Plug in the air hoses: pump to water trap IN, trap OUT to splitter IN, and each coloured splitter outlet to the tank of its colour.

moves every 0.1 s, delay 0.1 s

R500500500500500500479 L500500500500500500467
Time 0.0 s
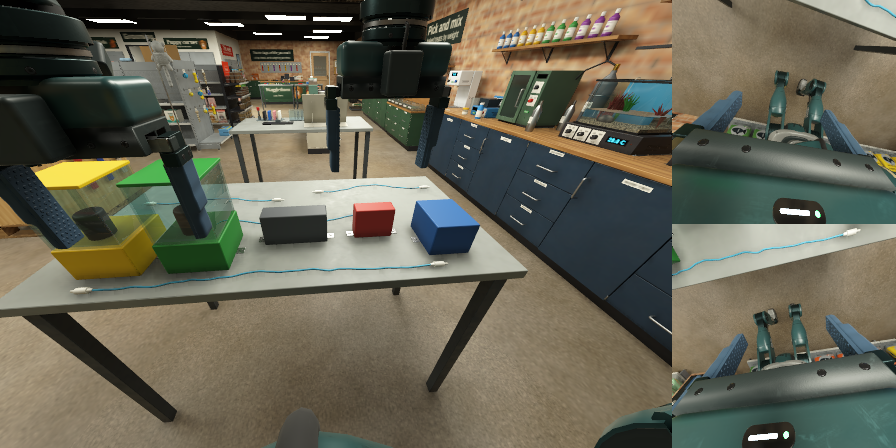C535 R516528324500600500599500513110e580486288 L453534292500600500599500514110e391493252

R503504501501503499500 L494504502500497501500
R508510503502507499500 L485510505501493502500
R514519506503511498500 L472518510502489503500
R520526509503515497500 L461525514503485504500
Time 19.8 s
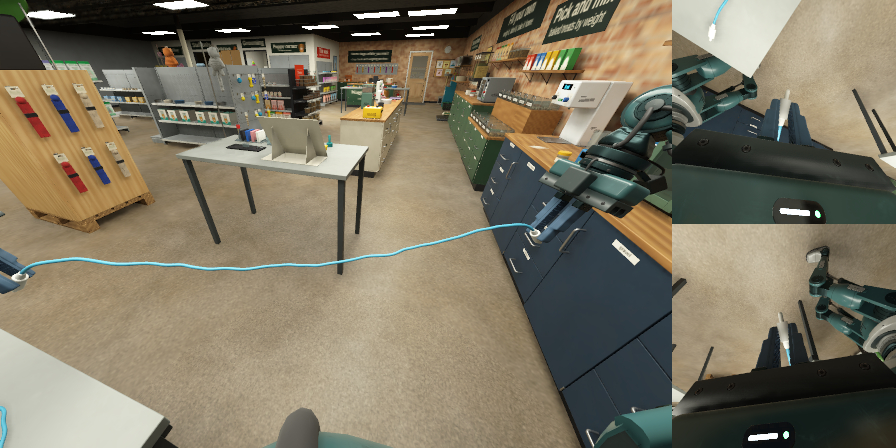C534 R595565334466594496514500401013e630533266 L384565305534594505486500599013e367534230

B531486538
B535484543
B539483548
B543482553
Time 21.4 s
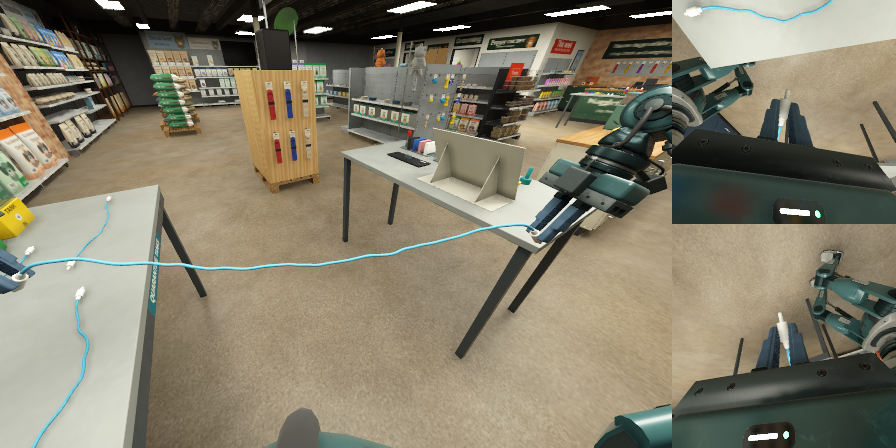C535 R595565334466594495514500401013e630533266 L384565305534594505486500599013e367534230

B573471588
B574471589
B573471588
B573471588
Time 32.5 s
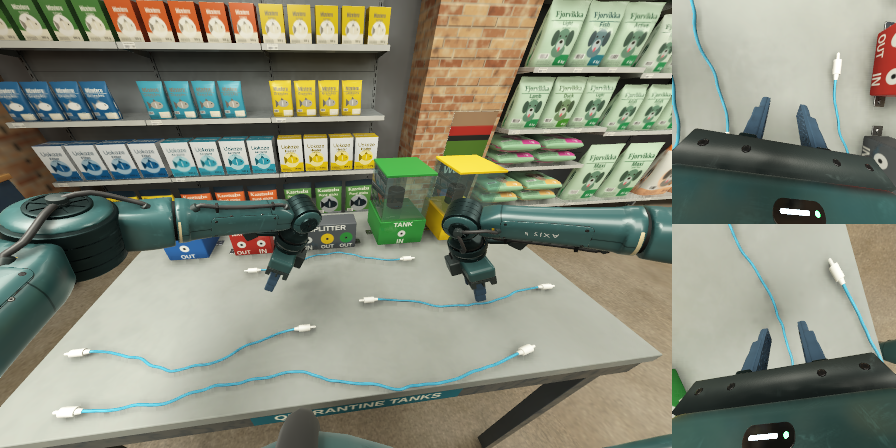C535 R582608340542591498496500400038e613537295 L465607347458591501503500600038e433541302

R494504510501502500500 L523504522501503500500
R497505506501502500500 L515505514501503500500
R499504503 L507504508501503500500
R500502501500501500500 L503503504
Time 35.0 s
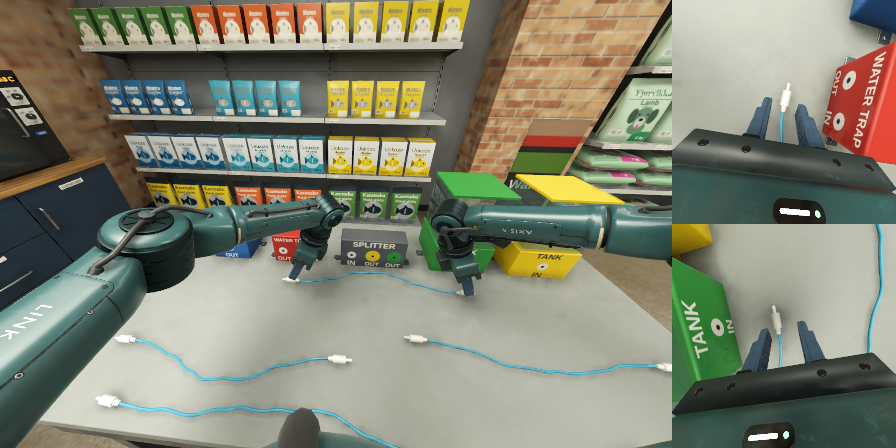C535 R585615346542591496492500400030e611540297 L471615357458591503508500600030e444548302

R510523507500501500500 L493522503
R506520504 L496518502
R502513502 L499511501
R500507500 L500506500
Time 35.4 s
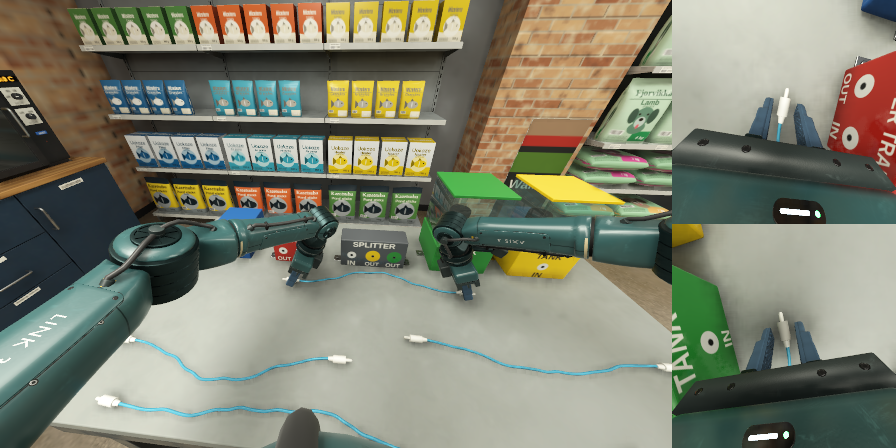C535 R588623348542590496491500400030e610543298 L469622358458591503508500600030e444552302

hold
R500501500 L500501500
R500501500500500500470 L500500500500500500470
hold
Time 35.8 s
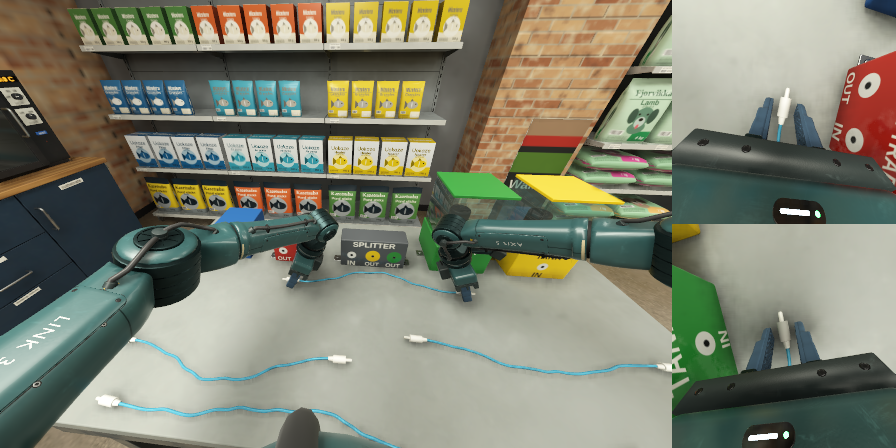C534 R587624348542590496491500400028e610544299 L469623358458591504508500600030e445553302

hold
L500500500
hold
hold
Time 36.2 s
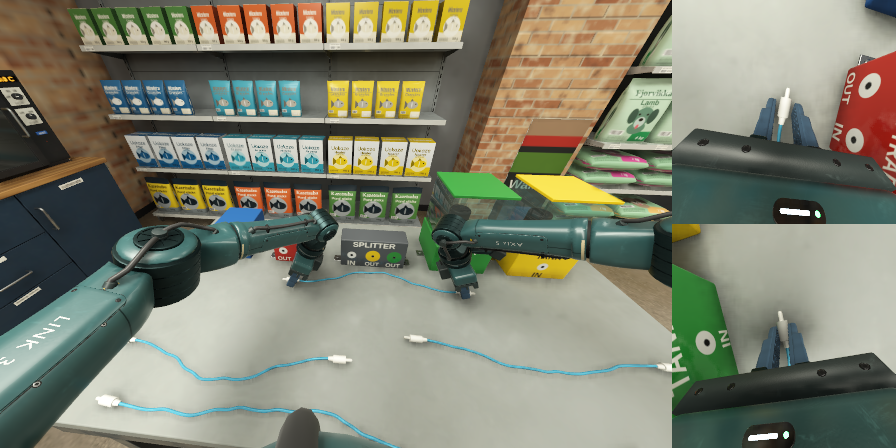C534 R587624348542590496491500400013e610544299 L469623358458591503508500600014e444553302

hold
hold
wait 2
R497496500500497500500 L499496500500503500500
R493492500500493500500 L497492500500507500500
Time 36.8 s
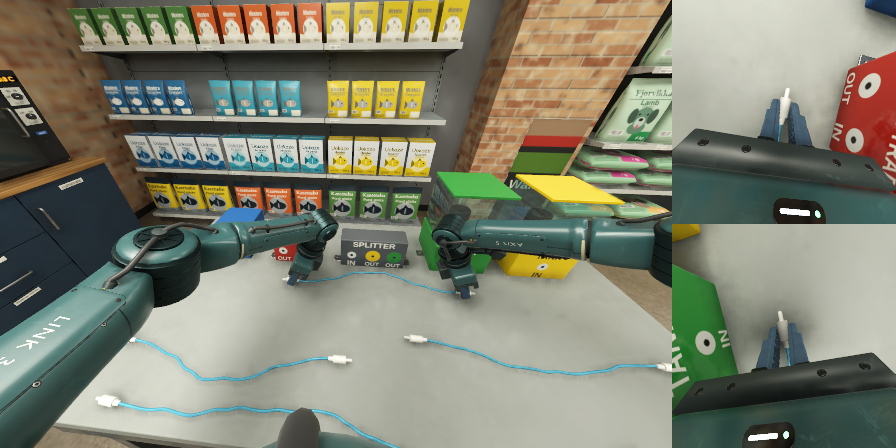C535 R587624348542591496491500400013e610544299 L469623358458591504508500600012e444552302

R485488501500488500500 L493489500500511500500
R477489502500484500500 L490490500500515500500e478486500
R468490503500481500500 L487491501500517500500e477485500
R462491502500481500500 L485492501499517500500
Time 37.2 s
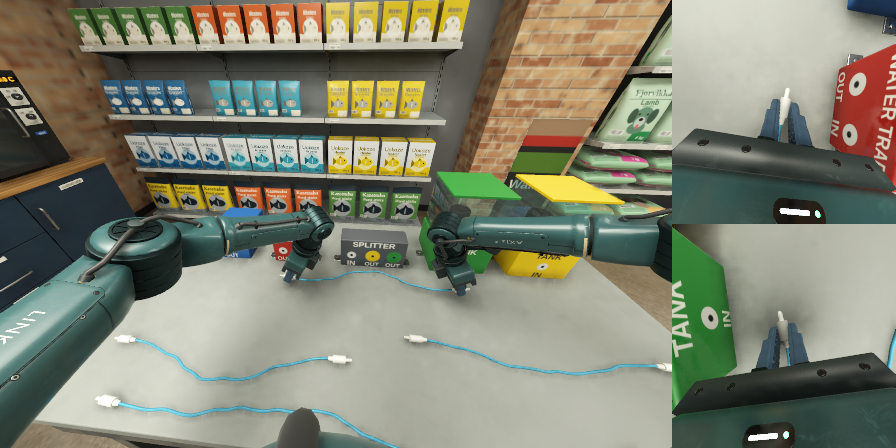C535 R580620348542590504510500400013e608542300 L466619358459591512526499597012e435547302

R456492503500481500500 L482492501499517500500
R452493504500482500500e475494518 L480493501500517500500
R448494504500482500500 L478494501500518500500
R447494504500483501500 L476495502499518500500
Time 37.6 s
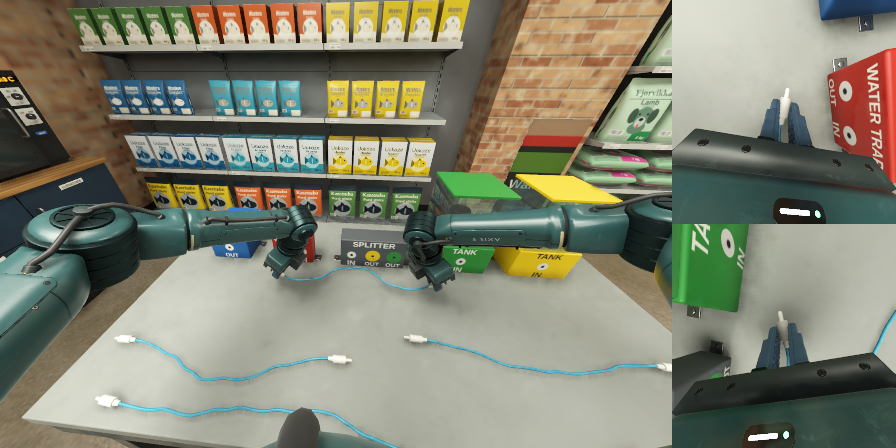C535 R561616350540590515536500407013e598539307 L458615358463591521549500587012e423542300

R446495505500483501500 L475495503499517500500
R447497505500484500500 L475496503500517500500
R446498505500484500500 L474497503500517500500
R446497506500484500500 L473497503500517500500e472492486
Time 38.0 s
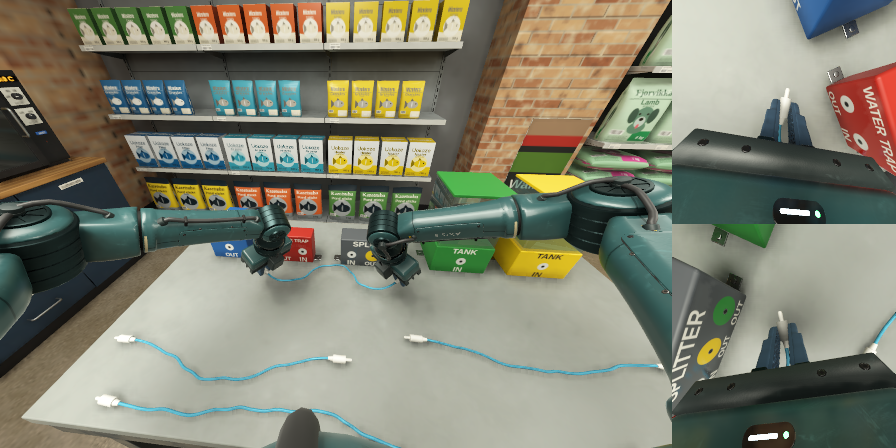C535 R539614351535590524557500418013e584539314 L448613359470591530570500572012e410540295

R446497506500484501500 L473498503500517500500
R446498506500484501500 L474498504500518500500
R446499507501484500500 L475499504500518500500
R446499508501484500500 L475499505500517500500
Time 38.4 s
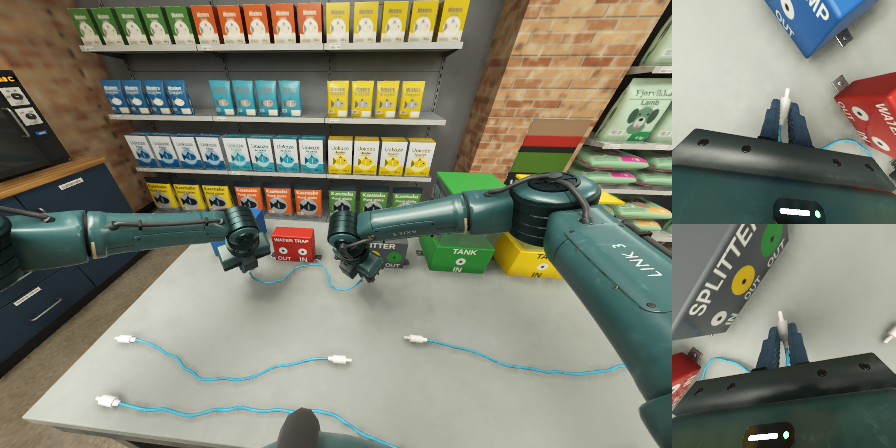C535 R516614354528591531575500433013e567540318 L437612361478591536586500552012e399539288

R446499508500483500500 L476499505500517500500
R447500508500482501500 L477500506500517500500
R449500509500481501500 L479501507500517501500
R454501510501481500500 L481501507500517500500
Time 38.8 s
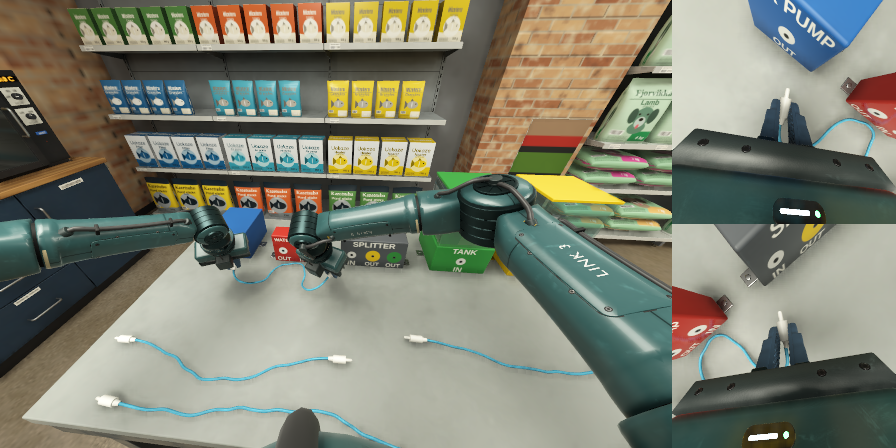C535 R494613357520591537589500454013e551542318 L427612363488591541596500529012e392540282

R460501510501481500500 L484501508500518500500
R465501510501482501500 L486501508500518500500e493500493
R474501510500483501500 L490502507500516501500e497500497
R482502509500486500500 L493502507500513501500
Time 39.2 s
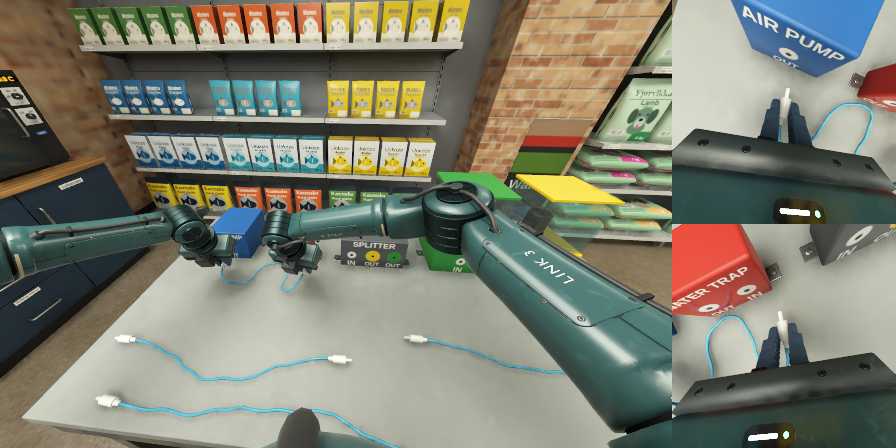C535 R478614361509590542598500479013e541544317 L421613366498590543600500504012e389540279

R489502508500490500500 L496502507500509500500
R494501507500494500500 L498501506500506500500
R497501504 L499501504
R499501502 L500501502
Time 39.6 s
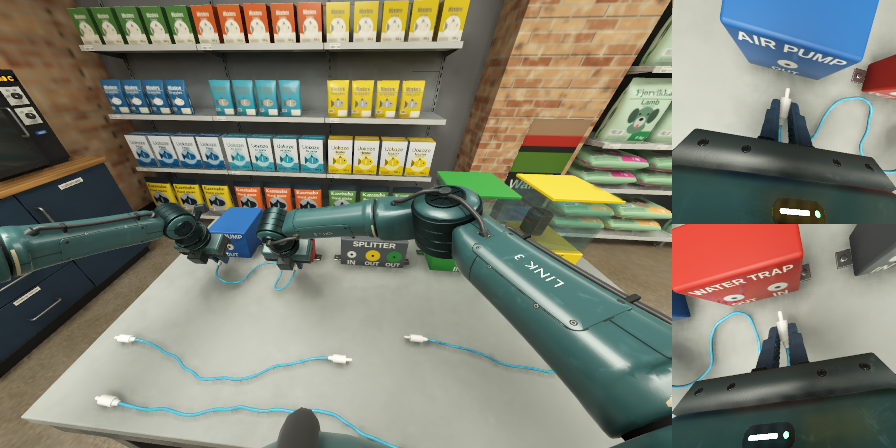C535 R473614364504591542600500492013e539545316 L419613368503590543600500492012e389541280

hold
hold
hold
R504500506 L497499506
R506499512 L495498513499500500500
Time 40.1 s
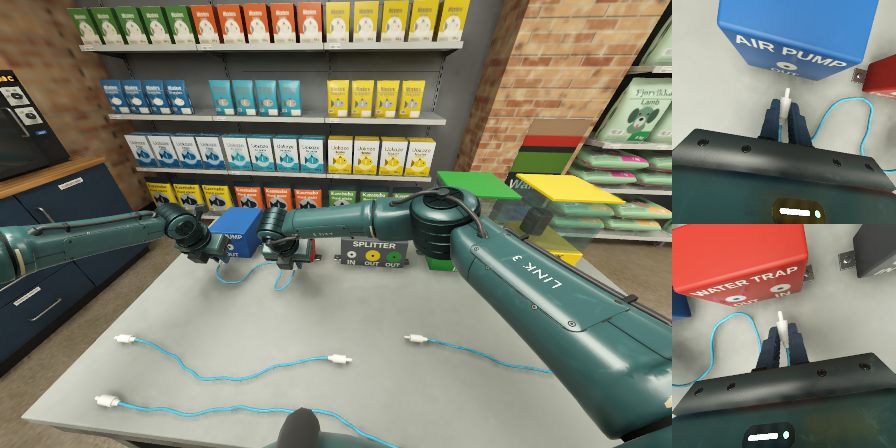C535 R473614365504591542600500492013e539545316 L419613369503590543600500492012e390542280

R506499515 L496499515
R503500515 L499499515
R502500516 L501500515501501500500
R502500515 L502499515
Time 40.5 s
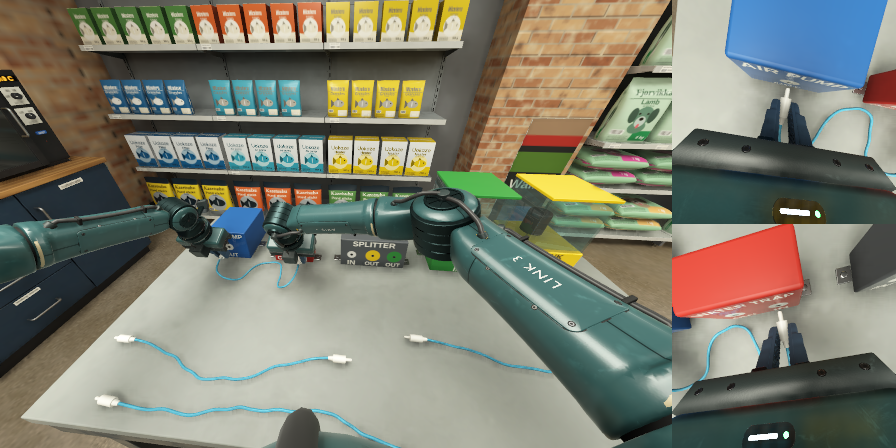C535 R475614371504591542600500492013e538546316 L418613375503591542600500492012e394544284

R502500510 L501499510
hold
hold
hold
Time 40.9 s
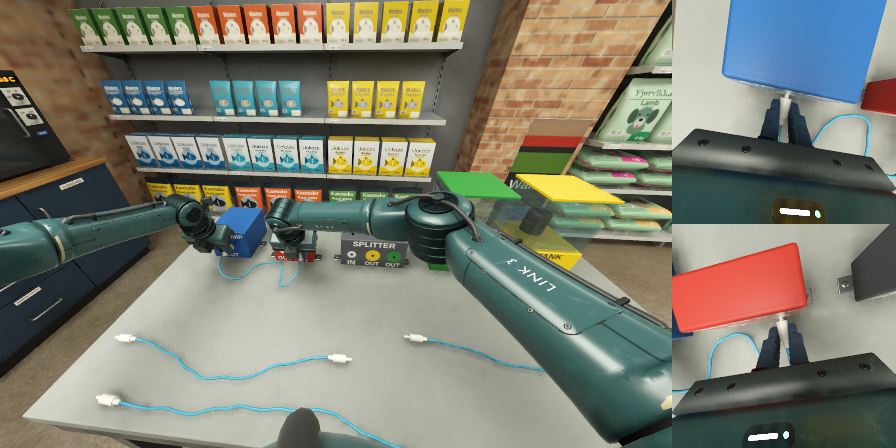C534 R476614373504591541600500492013e538547316 L418613378504591541600500491012e396544286

R501500505
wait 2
R504500512503500500500 L502498511503500499500
R506500519504501500500 L503497516505500499500
R508500522504501500500 L504497519
R509500524505501499500 L504496521506500499500
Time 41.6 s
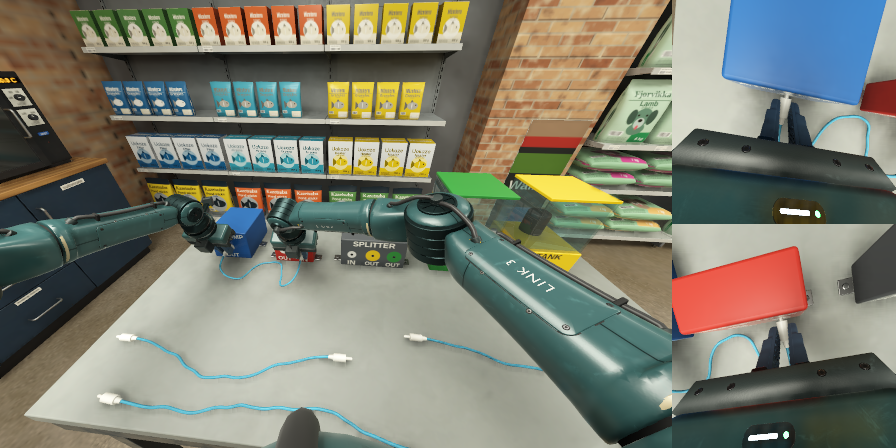C534 R476614376504591542600500492013e537547317 L418613380504591541600500491013e397545288

L503496520
L503496517
hold
hold
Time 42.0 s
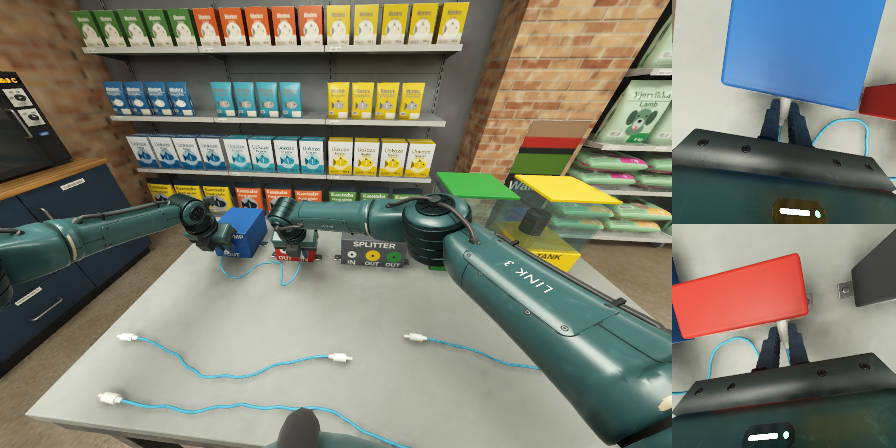C534 R476614376504591542600499492013e537547317 L418613381504591542600499491013e398546289

hold
R505500511502501500500 L502498509503500500500
R502500503501500501500 L500499503501500500500
R501500499500500501500 L500500499500500500500
R500499497 L500501498500500501500e498495498
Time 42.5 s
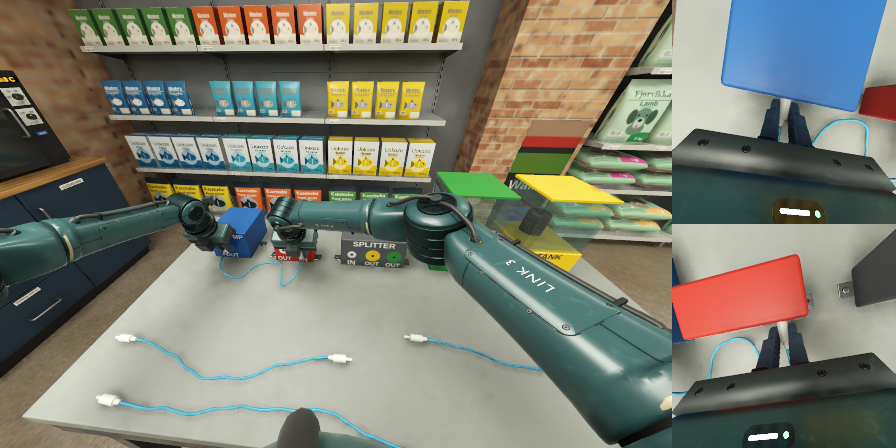C534 R476614375503591542600501492013e538547316 L418613379504591541600499492012e397545286

R500499497 L500501498
R500499497499500500500
hold
hold
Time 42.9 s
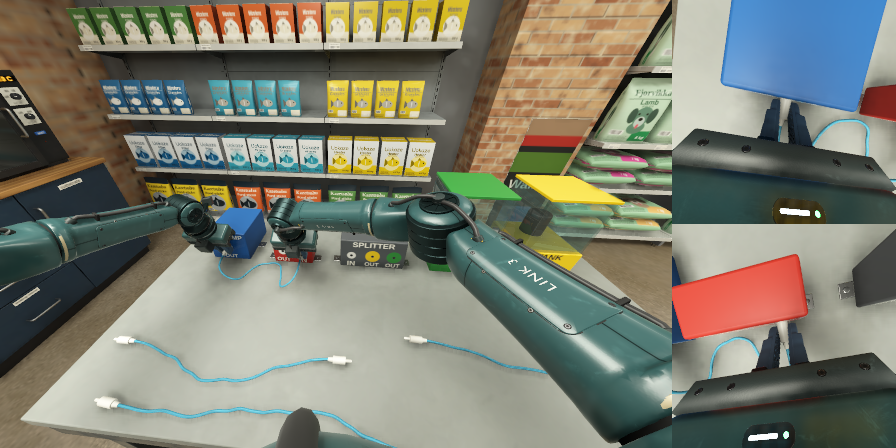C535 R476614374502591542600501492013e538547315 L418614379503591542600500492012e397544286

R500499499500500500500 L500499499500500500500
hold
hold
hold
R500499499 L500499499
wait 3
R500500500 L500499500
hold
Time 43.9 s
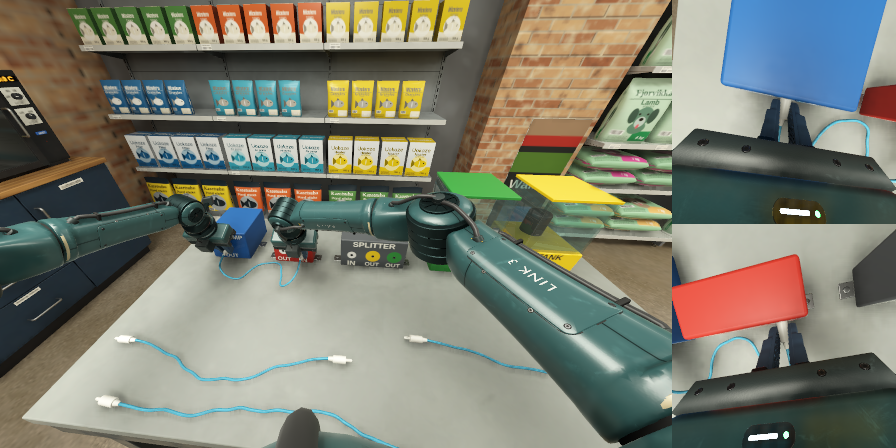C535 R476614375502591542600501492013e538547316 L418614379503591542600500492012e397545286

hold
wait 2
R500500500500500500514 L500500500500500500514
hold
hold
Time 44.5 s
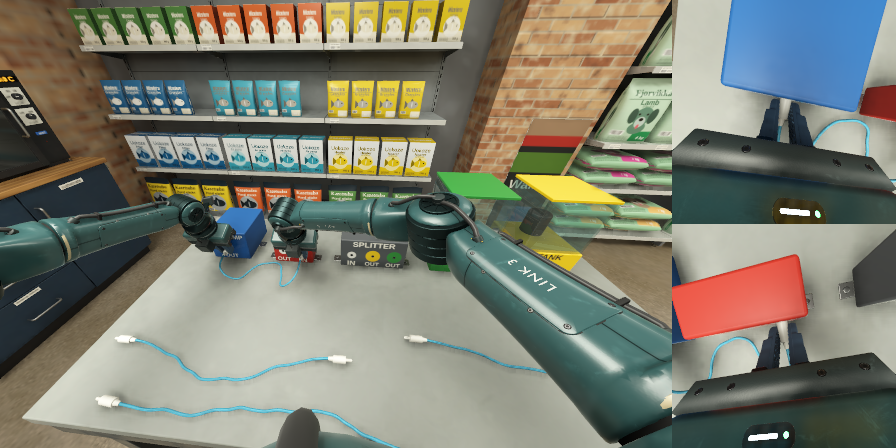C535 R476614375503591542600501492018e538547316 L418613379503591542600500492023e397545286

hold
R500497496500501500500 L499498496500499500500
R501492489500504499500 L498493490499497500500
R502488483500508499500 L495489484500493500500
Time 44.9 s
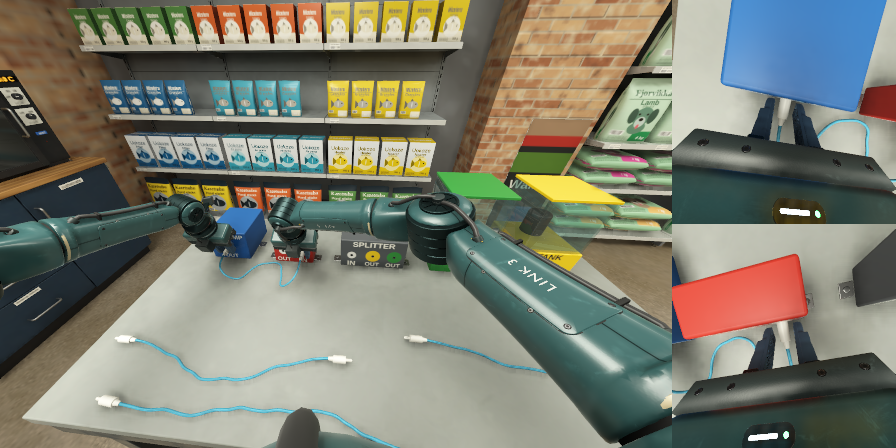C535 R476614374503591542600501491027e539546316 L418613378503591542600500493026e395543285

R504488480500513500500 L494488481500487500500
R506490477500517500500 L492490478500482499500
R507492474499519500500 L491492476500481499500
R508494470499520500500 L489494472500481500500
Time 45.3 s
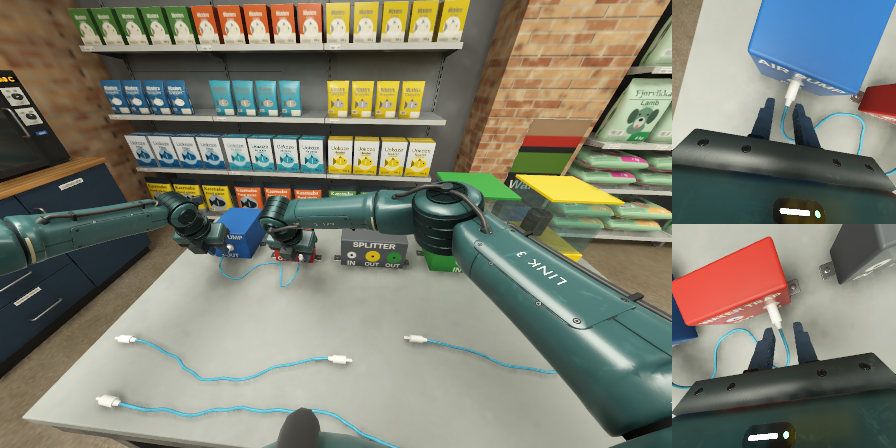C535 R478609365511591540596500472027e539542316 L415608370495591541599500513026e389539279

R510495467500519500500 L488495469500481500500e486488484
R511496465500519499511 L487496468500481500511
R512497464500519499500 L486497466499481500500
R512499463500519500500 L485499464499481500500
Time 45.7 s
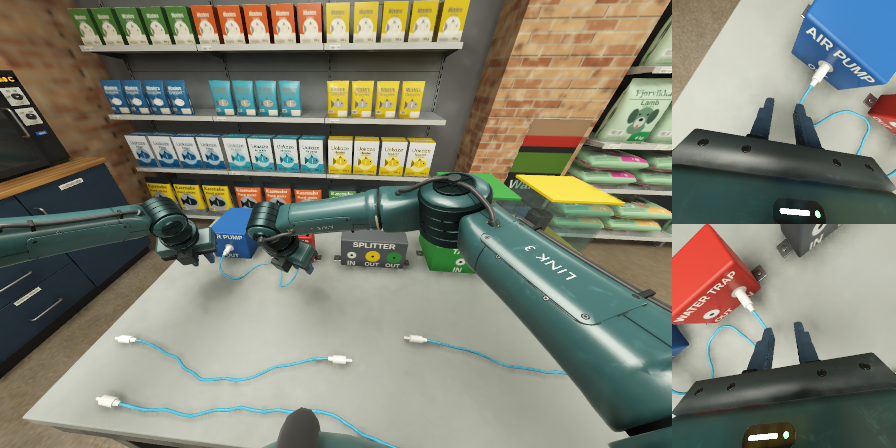C535 R482607351522591536585500447037e541539317 L410606357484591539592500539037e383535272

R513500461500519500500 L484499464500481500500
R513501461499520500500 L484500464500481500500
R513502461499520500500 L484501464500481500500e488497480
R513503462500519500500 L485503464499481500500
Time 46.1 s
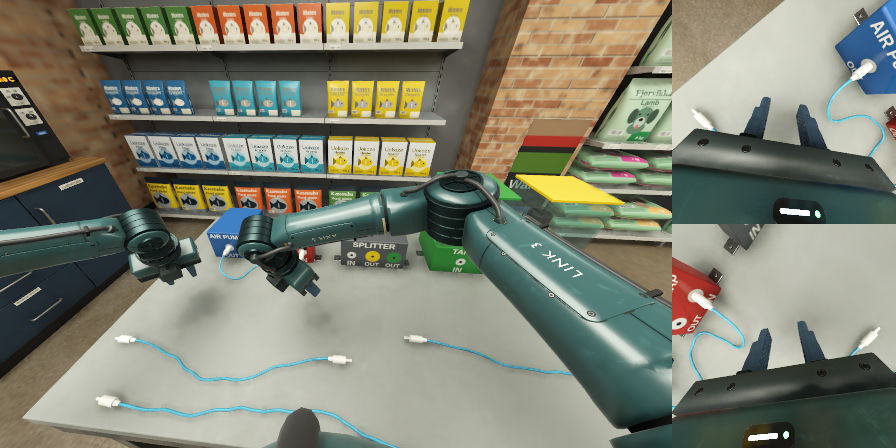C534 R487607335531591528567501426038e543540317 L404606342474591533578500562037e377535263

R513504462500519499500 L485503465499481500500
R512504464500519499500e501497500 L485504467500481500500
R512505467500520500500e501495500 L486505469500481500500
R511505469500520500500e501497500 L487505470500480500500
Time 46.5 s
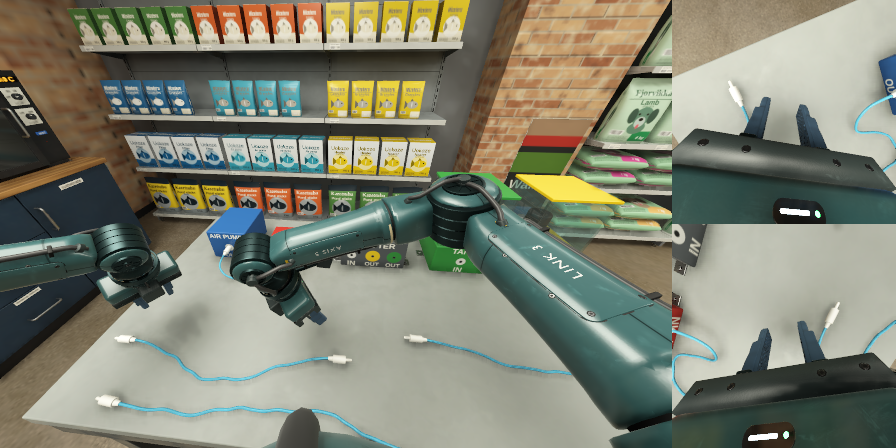C535 R492609320538591519544501410038e544539317 L398608327466591525558500581037e374535256

R510506472499519500500e501504500 L489506473499481500500
R508506476499519500500e502508501 L490506477500481500500e498503494
R507506480500519500500 L491506481500481500500e498501496
R506506484500518500500 L493505486500482500500
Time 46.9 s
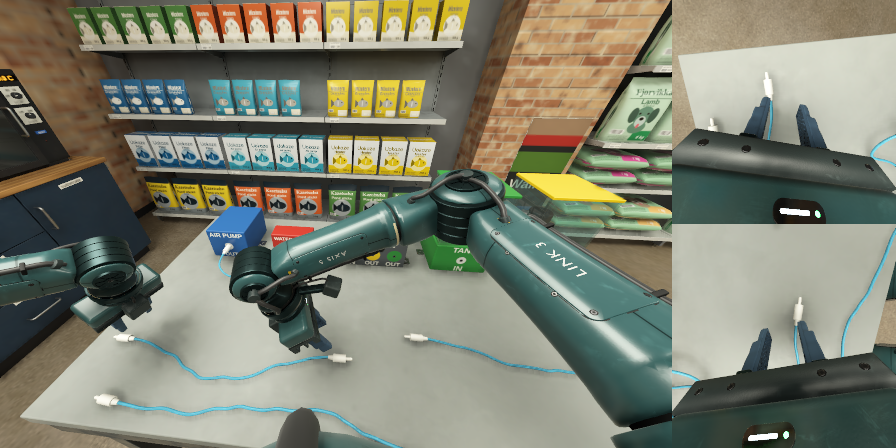C535 R496610309541591508518500402038e545541317 L393609317461591514534500594037e372536252

R504508488500517500500 L495507489499484500500
R502505494500514500500 L498505495500487501500
R501503497499509500500 L499504498500490501500
R500502499499505500500 L500502499500494500500
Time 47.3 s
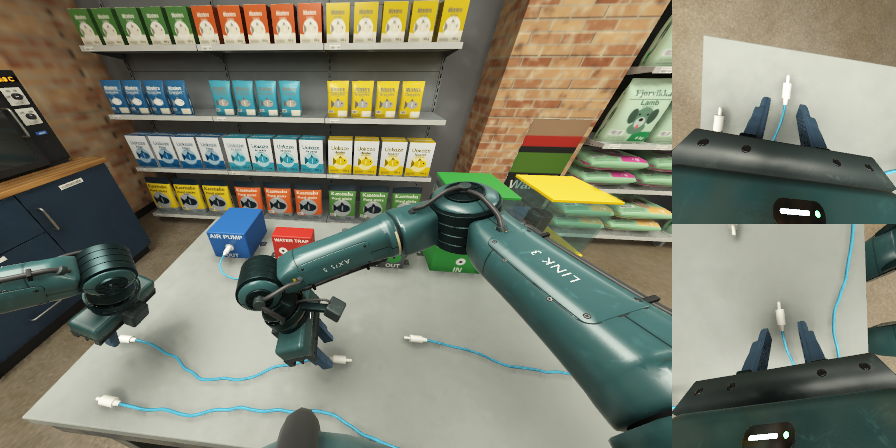C535 R498613304542591499496501400038e546544317 L392612313458591505513500599037e372538254

R500502500500503500500
L500501500500499500500
hold
L500500500
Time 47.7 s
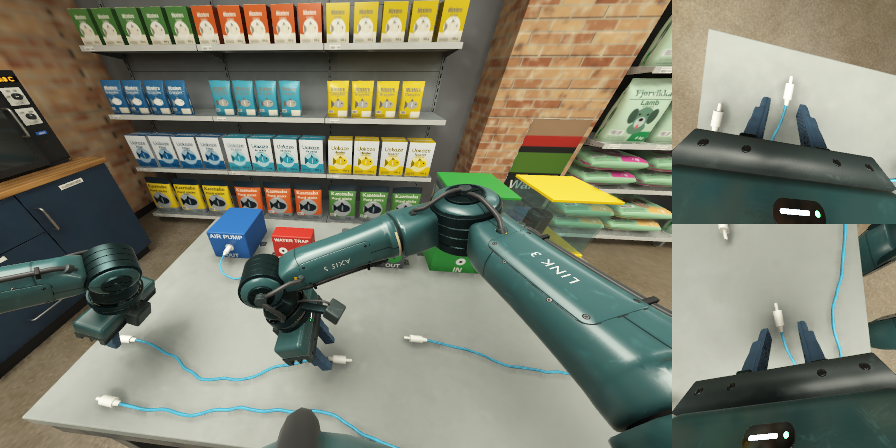C535 R498614304542591497492500400038e546545318 L391613313458591503508500600037e373538254

hold
hold
hold
R508508502 L491508503
R515517504500501500492 L483516506500499500492
